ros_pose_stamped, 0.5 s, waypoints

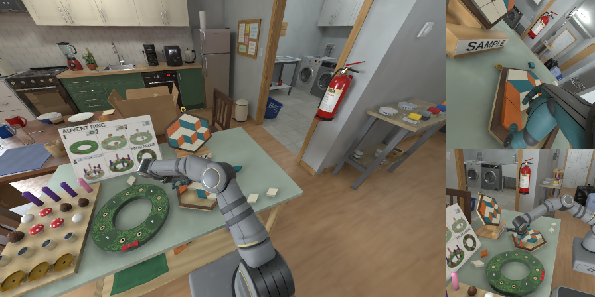R 519 138 838, 2 -1 -100, -1 -100 1, 27, tips 13 12 91, 13 67 92, 6 37 59. Base. Camera 19 127 1449, 72 -30 -63, -38 -93 0
pose: {position: {x: 0.5193, y: 0.1375, z: 0.8380}, orientation: {x: 1.000, y: -0.003, z: 0.010, w: 0.004}}
gripper: {position: 0.0270}
thumb: {thumb_x: 0.0130, thumb_y: 0.0121, thumb_z: 0.0910}
index: {index_x: 0.0132, index_y: 0.0667, index_z: 0.0918}
middle: {middle_x: 0.0057, middle_y: 0.0366, middle_z: 0.0591}
base: {forward: 0.0000, left: 0.0000, turn_left: 0.000}

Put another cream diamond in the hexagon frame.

pose: {position: {x: 0.5767, y: 0.1146, z: 0.8784}, orientation: {x: 0.989, y: 0.146, z: 0.010, w: 0.003}}
gripper: {position: 0.0274}
thumb: {thumb_x: 0.0128, thumb_y: 0.0119, thumb_z: 0.0910}
index: {index_x: 0.0131, index_y: 0.0671, index_z: 0.0918}
middle: {middle_x: 0.0047, middle_y: 0.0366, middle_z: 0.0621}
